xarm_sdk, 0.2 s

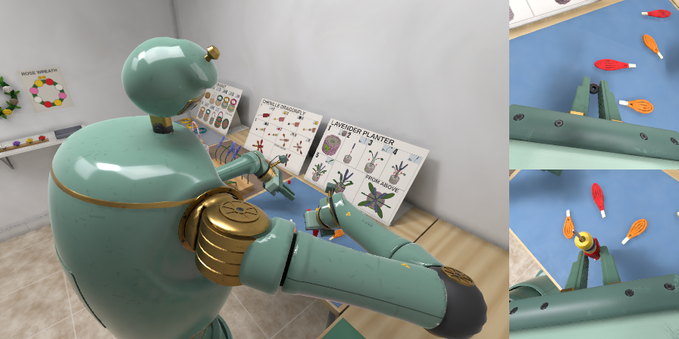R 461 -112 101, 35 49 -80, 82 -57 1, 19. L 542 85 69, 53 -46 -71, -66 -75 -1, 14. Base. Camera -70 -494 688, 52 68 -51, 79 -61 -2
right.set_servo_cartesian([460.6, -112.3, 100.6, 179.3, -37.0, 55.7])
right.set_gripper_position(146)
left.set_servo_cartesian([541.7, 84.8, 68.7, -179.4, -44.8, -42.0])
left.set_gripper_position(107)
base.move(0.0, 0.0, 0.0)

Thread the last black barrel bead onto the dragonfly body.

right.set_servo_cartesian([460.6, -112.4, 100.6, 179.4, -37.0, 55.6])
right.set_gripper_position(4)
left.set_servo_cartesian([525.6, 47.0, 102.2, -179.5, -44.8, -57.5])
left.set_gripper_position(0)
base.move(0.0, -0.2, 0.0)
